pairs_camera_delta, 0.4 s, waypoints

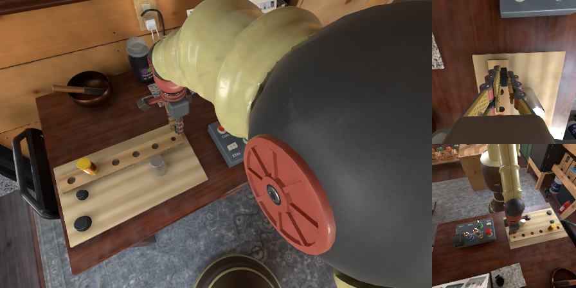R -128 -57 671, -10 44 89, 47 81 -34, 12. Camera 707, 10 -44 -89

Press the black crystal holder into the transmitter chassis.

position x=+155 y=+7 z=-44 rotation rx=-0.6 ry=+0.3 rz=-0.1 grip=-12
